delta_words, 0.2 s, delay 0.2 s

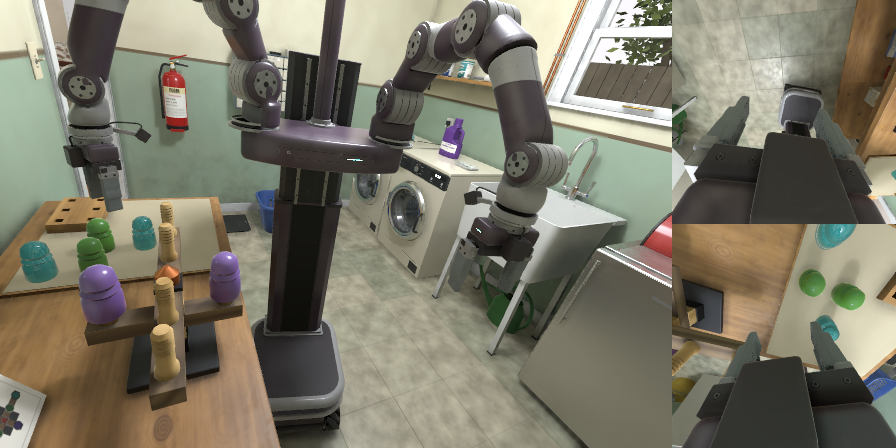R -449 324 613, 1 100 -1, -80 1 60, 72. L 316 312 456, 0 100 0, -99 0 -16, 94. Base. Camera 1351, 7 45 89, 99 -15 0

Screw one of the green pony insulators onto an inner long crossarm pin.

R left 79 down 60 away 73 ccw 29 tipleft 1 L right 0 tipaway 0 B500500500
